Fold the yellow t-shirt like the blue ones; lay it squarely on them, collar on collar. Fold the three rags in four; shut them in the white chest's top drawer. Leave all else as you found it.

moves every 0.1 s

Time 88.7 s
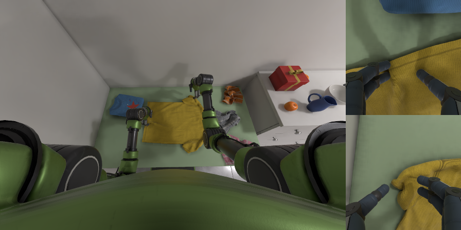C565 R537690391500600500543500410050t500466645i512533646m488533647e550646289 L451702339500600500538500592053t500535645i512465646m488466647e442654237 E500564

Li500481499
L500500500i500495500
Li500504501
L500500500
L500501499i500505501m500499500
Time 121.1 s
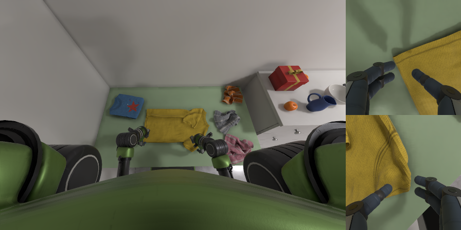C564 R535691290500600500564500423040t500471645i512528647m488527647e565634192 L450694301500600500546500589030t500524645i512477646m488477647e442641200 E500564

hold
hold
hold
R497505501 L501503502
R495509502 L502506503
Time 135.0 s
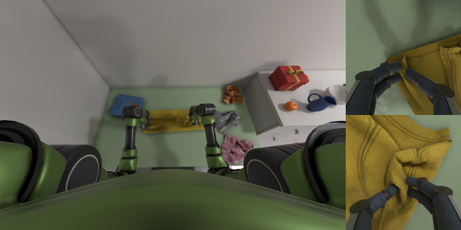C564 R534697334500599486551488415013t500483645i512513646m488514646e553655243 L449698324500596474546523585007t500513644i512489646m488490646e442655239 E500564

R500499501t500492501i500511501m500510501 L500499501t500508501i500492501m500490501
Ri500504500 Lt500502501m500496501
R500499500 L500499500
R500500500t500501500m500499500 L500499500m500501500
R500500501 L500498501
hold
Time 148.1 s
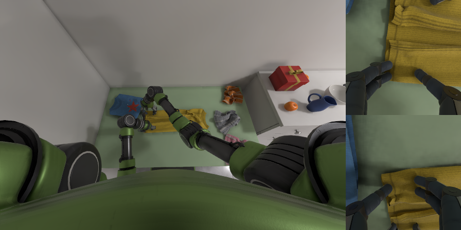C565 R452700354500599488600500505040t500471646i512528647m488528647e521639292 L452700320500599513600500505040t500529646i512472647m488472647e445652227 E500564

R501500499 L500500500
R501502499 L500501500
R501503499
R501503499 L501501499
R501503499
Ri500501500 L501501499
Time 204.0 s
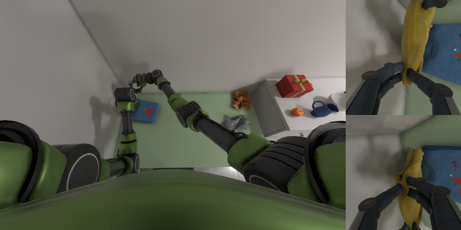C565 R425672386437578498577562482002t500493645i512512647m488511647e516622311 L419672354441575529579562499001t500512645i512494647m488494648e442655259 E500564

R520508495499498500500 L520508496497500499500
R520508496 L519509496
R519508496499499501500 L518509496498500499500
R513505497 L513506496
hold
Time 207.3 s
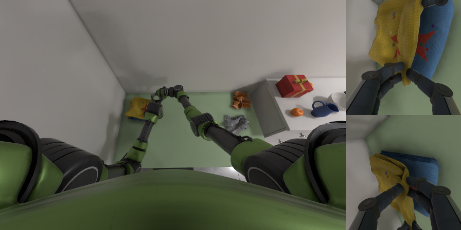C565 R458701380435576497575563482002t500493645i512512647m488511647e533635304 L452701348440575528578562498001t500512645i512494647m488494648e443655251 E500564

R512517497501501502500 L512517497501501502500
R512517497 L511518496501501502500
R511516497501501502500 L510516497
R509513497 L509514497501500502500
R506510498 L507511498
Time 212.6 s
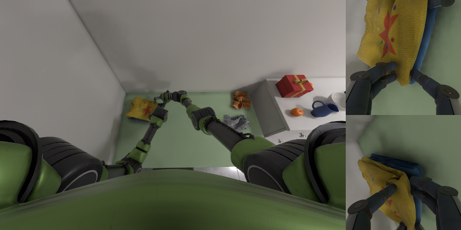C565 R463710380433574498573566482027t500477645i512521646m488522646e534631310 L457710347438573530576565499026t500522646i512479647m488479646e443655251 E500564

Rt500498500i500502500 Lt500502500i500498500m500497500
hold
Rt500501500m500499500 L501500499m500501500
R501499498
hold
L501500499
R501499498
R502499498 L501500499
L501500499
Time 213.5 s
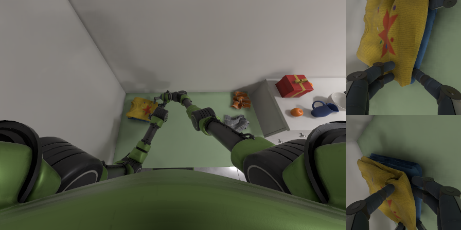C565 R464710380433574498573566482031t500476646i512523646m488523647e534631309 L457711347438573530576565499031t500525646i512477647m488477646e443655251 E500564

L502500499
R501500499
L501500499
R501499499
hold
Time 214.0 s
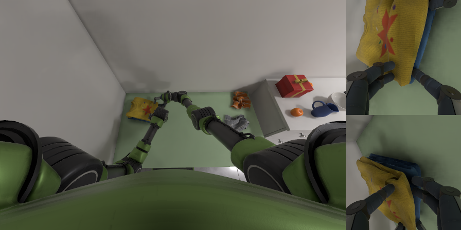C565 R464711380433574498573566482031t500476646i512523646m488523647e534630310 L458711347438573530576565499031t500525646i512477647m488477646e443655252 E500564

hold
hold
R503496498 L503496498
R506492498 L507492497
R510486498 L511487495
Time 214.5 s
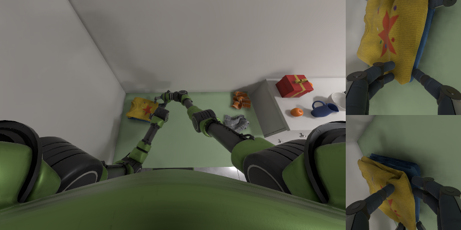C565 R466709380433574498573566482031t500476646i512523646m488523647e536633307 L459710346438573530576565499031t500525646i512477647m488477646e444655251 E500564

R514481498 L514483493
R518480498 L516481491
R522480498501501499500 L517481490500500499500
R523482498502501497500 L516484490500498496500
R524484498502501494500 L515486490499497494500
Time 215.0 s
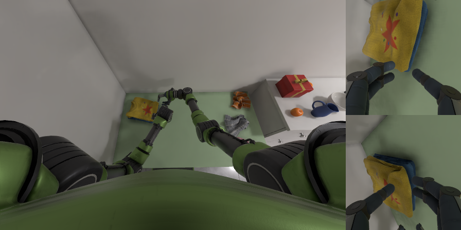C565 R474701379435576500575564482031t500476646i512523646m488523647e541641297 L466702342440574529577563499031t500525646i512477647m488477646e443655251 E500564

R524486498502500493500 L514488490499496493500
R525487497502500492500 L513488491499496492500
R526488496502500492500 L513489490499495492500
R526488495502501492500 L513489490499495492500
R526488493502501492500 L513490490499496492500
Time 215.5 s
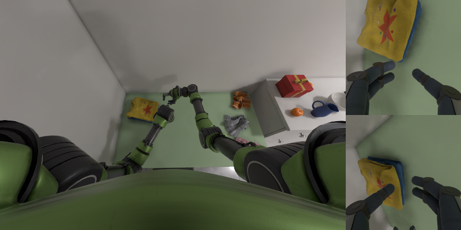C565 R486696378444583503582555484031t500476646i512523646m488523647e545645290 L473697338447581524584554504031t500525646i512477647m488477646e443655251 E500564

R527489493502501492500 L512491491499496492500
R528490492502500492500 L511491491499496492500
R528490492502500492500 L511492491499496492500
R529491491502500492500 L510492491499496492500
R529491490502500492500 L510493490499495491500
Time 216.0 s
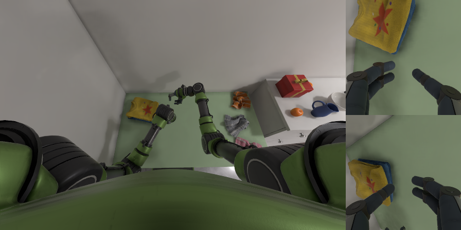C565 R499692375455589506588545485031t500476646i512523646m488523647e548649283 L478694335457588520590543509031t500525646i512477647m488477646e442655250 E500564

R530493489502500492500 L509493490499495491500
R531493489502501492500 L508494490499496492500
R531494488502501492500 L507495491499496492500
R532494488502501492500 L507495491499496492500
R533495486502500492500 L506496491499496492500
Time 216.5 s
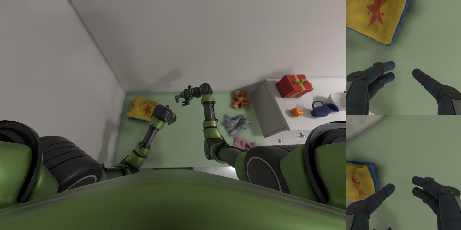C565 R513689371466594510592535485031t500476646i512523646m488523647e551651277 L482692331467593516594531514031t500525646i512477647m488477646e441655247 E500564

R533496486502500492500 L505497491499496492500
R531497486502500493500 L503498492500496493500
R528498488502501493500 L502498493500496493500
R522499490501500495500 L501498494500497495500
R516499493501500496500 L501499495499498496500
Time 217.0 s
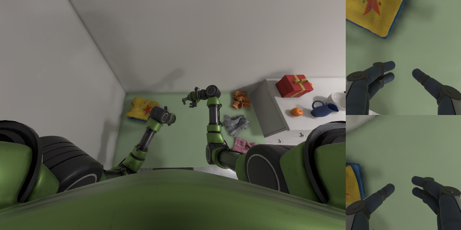C564 R526688366476596513595526485031t500476646i512523646m488523647e553653271 L483691328476596513596521520031t500525646i512477647m488477646e439655244 E500564

R509499496
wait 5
R499500499
hold
hold
hold
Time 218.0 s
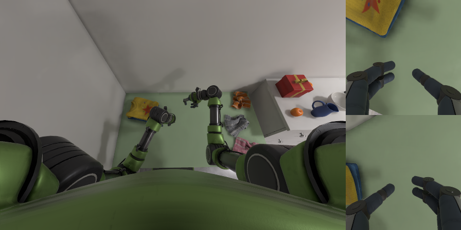C565 R528689365477596513596525486031t500476646i512523646m488523647e553653270 L483691327477597513596520520031t500525646i512477647m488477646e439655244 E500564

B500498500
B499492501
B498482501
B497471501
B496462501
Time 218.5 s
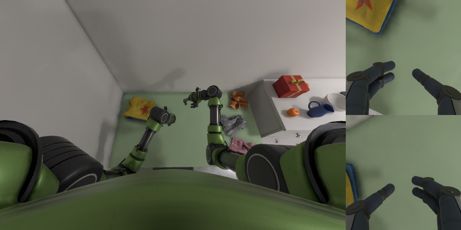C565 R529688365477597513596524486031t500476646i512523646m488523647e553653270 L485691327478597513596520520031t500525646i512477647m488477646e439655244 E500564

B495455501
B494448501
B493443502
B493439502
B493436502
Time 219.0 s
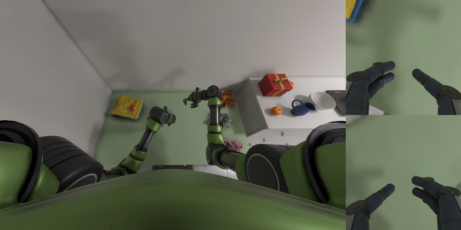C565 R528688365477596513596525486031t500476646i512523646m488523647e550653270 L484691327477597513596520520031t500525646i512477647m488477646e436655244 E500564

B493434502
B493434502
B493436502
B494440502
B494444502
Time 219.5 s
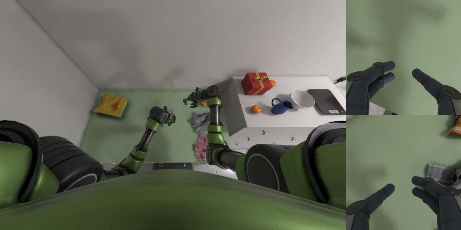C564 R527689365477596513596525486031t500476646i512523646m488523647e549653270 L483691327477596513596520520031t500525646i512477647m488477646e435655244 E500564

B494450502
B495457501
B496465501
B497474501
B498483501
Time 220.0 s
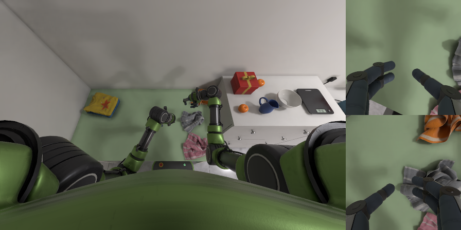C564 R527689365477596513596525486031t500476646i512523646m488523647e551653270 L482691328477596513596520520031t500525646i512477647m488477646e436655244 E500564

hold
hold
hold
hold
hold
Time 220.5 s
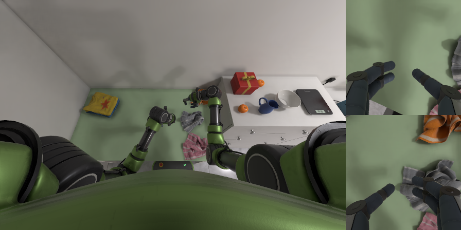C565 R528689365477596513596525486031t500476646i512523646m488523647e554653270 L484691327477597513596520520031t500525646i512477647m488477646e440655243 E500564

hold
R503500500t500501500m500499500 L504502503500502500500t500497499i500502500m500501500
R504501500499501499500t500506498i500496499m500495498 L507504507499504500500t500491497i500507498m500506498
R507502501499501498500t500504500i500498501m500496500 L512508514498506499500t500496499i500503499m500502499
R510504502498502497500t500505499i500497500m500496499 L517511519497508499500t500490497i500508498m500508498
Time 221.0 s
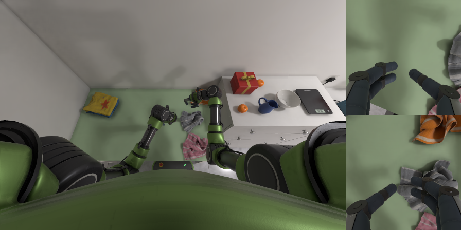C564 R529689366478597512596523485024t500480645i512521646m488519646e554653271 L486693331478597512597520515021t500519644i512481645m488480645e441655247 E500564

R514506502498502496500t500511496i500491497m500491497 L522514524496510499500t500503501i500498501m500499501
R517507502498502496500t500502500i500498500m500498500 L526515527496512499500t500504502
R518508502498502495500t500506498i500494499m500495499 L528516528496513498500
R519510501497502495500t500494503i500503502m500504502 L529515529496514497500m500498501
R519512501497503495500 L530515529495514496500
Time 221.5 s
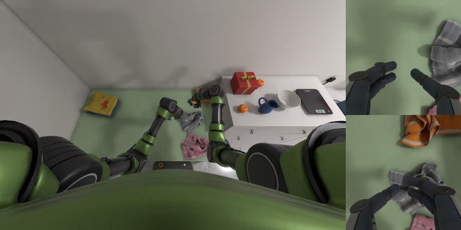C565 R536693367485598510597517481013t500486643i512516646m488515645e554652272 L497700342482598510598519497025t500522645i512480646m488480646e449654262 E500564

R519513500497503495500 L530514529495514496500
R519515500497503495500 L530513528496513496500
R521516499497502495500t500499500 L531512527496513495500
R522519499496502495500m500501500 L532511527496513494500
R522521498496502495500 L532511526496513493500
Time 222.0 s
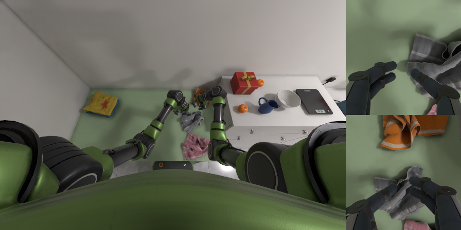C565 R547701367493600504597508476022t500480646i512519647m488519646e556652274 L513706356491599505596510473025t500522646i512480646m488479647e459648280 E500564

R521522498496502495500 L530509524496512493500
R519521497497502495500 L526507521496511493500
R515517497498501496500 L521505516497509494500
R511512497498501497500 L515503511498506495500
R506506497 L508501505
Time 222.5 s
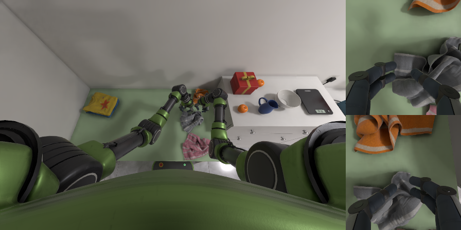C565 R554709366498600500597502474022t500480646i512519647m488519646e557651275 L523710364499600500592501460025t500522646i512480646m488479647e466639295 E500564

R502502498 L503499502500501499500
hold
L499499499
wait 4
L498499499
hold
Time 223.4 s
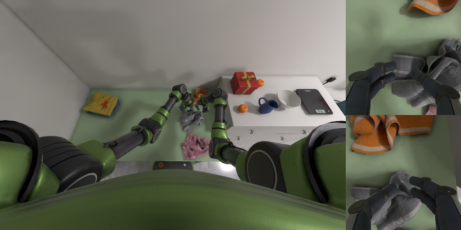C565 R555710365499600499596501474022t500480646i512519647m488519646e557651276 L523710364500600500591500459025t500522646i512480646m488479647e467638296 E500564

hold
hold
R498505498 L499505499
R497510496 L499511499
R497514495 L499515500
R497515496 L499515500
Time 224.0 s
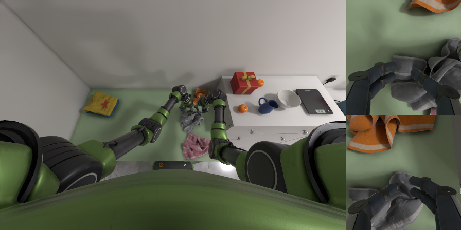C565 R554713365499600499596501474022t500480646i512519647m488519646e557651275 L523713364500600500591500459025t500522646i512480646m488479647e467637297 E500564

R498516497 L499515500
R499515499 L499515499
R499515499 L499516499
R499514499 L500514499
R499510499 L500509499
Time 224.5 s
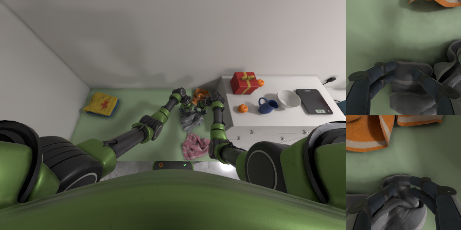C565 R554720364499600499596501474022t500480646i512519647m488519646e557651276 L523720365500600500591500459025t500522646i512480646m488479647e469635300 E500564

L500504499
hold
hold
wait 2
R500501499 L499501499
R500502499 L499502499
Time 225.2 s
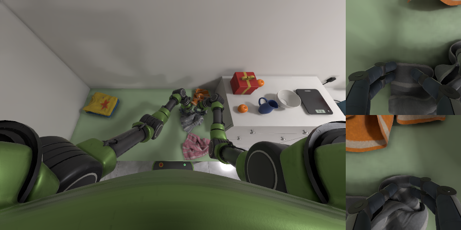C565 R554721364499600499596501474022t500480646i512519647m488519646e557651276 L524722365500600500591500459025t500522646i512480646m488479647e469635301 E500564

R499503499 L499503499
R499503499
R499503499
R499503499
Lt500501500
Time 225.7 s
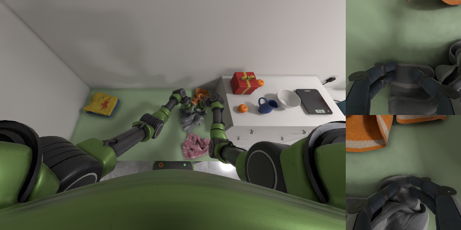C564 R554722365499600500596501474022t500481645i512519647m488519646e557651277 L524722365500600500591500459025t500522645i512480646m488479646e470634302 E500564

Rm500501501
hold
L499502499
Rt500499500
R500502499t500498501
Li500499501
hold
R499502499 Lm500499501
Rm500502502 Lt500501501
hold
Li500498501
Rm500502501 Li500498500
Rt500505500i500495500m500495500 L499502499t500495500i500505500m500505500
Rt500506500m500494500
Ri500495500 L499501499t500495500m500505500
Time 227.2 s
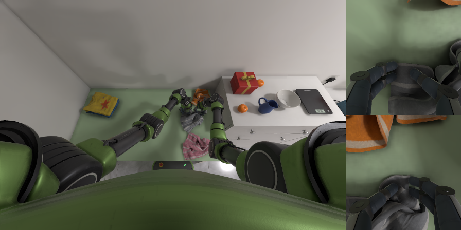C564 R554722365499600499596501474016t500483646i512516647m488515647e557651277 L524722365500600500591500459020t500519646i512482647m488482647e470634302 E500564

Rt500506500i500495500m500495500 Lt500495500i500505500m500505500
R500502498t500505500i500495500m500495500 Lt500495500i500505500m500505500
Rt500505500i500495500m500495500 L499502498t500495500i500505500m500505500
Rt500505500i500495500m500495500 Lt500495500i500505500m500505500
Rt500505500i500495500m500495500 Lt500495500i500505500m500505500
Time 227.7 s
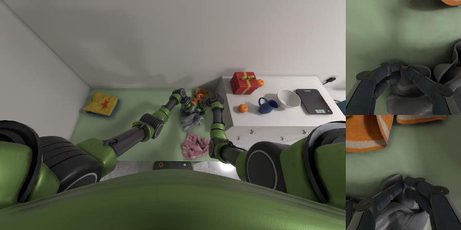C565 R554722365499600500596501474002t500490645i512510647m488508646e557651276 L524722365500600500591500459006t500512645i512489647m488489647e470634302 E500564

Rt500505500i500494500m500495500 Lt500495500i500505500m500505500
Rt500505500i500494500m500495500 Lt500495500i500505500m500505500
Rt500501500i500494500m500499500 Lt500495500i500506500m500505500
Rt500505498i500496498m500496498 L498502499500500500500t500499500m500505500
Rt500512494i500491495m500491496 Lt500500499i500504499m500506499
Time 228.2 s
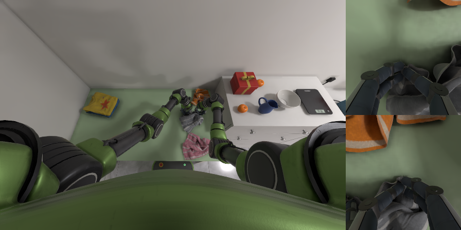C564 R554722365499600500596501474000t500492646i512505648m488507647e557651277 L524722366500600500591500459000t500509646i512493648m488494647e470634302 E500564

Rt500517491i500487493m500486494 Lt500494498i500505498m500504498
Rt500518491i500486493m500485494 L499502498t500488495i500509496m500507496
Rt500518491 Lt500482492i500513494m500511494
Lt500482491i500513494m500513494
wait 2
R499501499 L499500499
R499499499 L498498499
